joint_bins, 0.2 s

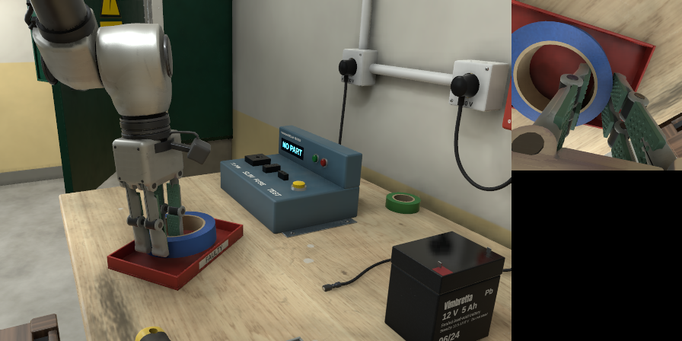R joints -65 19 123 -6 39 122, 525 280 42, 4 -5 -100, -80 -60 0, 24. Camera 390 -306 336, 42 85 -31, 90 -44 1

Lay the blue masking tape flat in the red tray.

133 130 129 141 121 112 0
